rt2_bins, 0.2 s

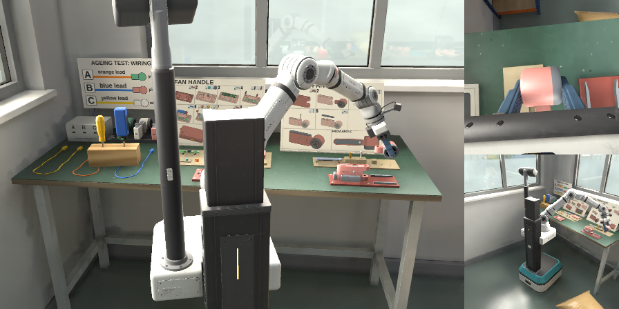R 349 -645 81, -11 -46 -88, -97 24 -1, 51. Base. Camera -1085 115 682, 92 -11 -37, -12 -99 -1

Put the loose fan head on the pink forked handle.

0 92 139 126 128 128 128 148 128 128 128
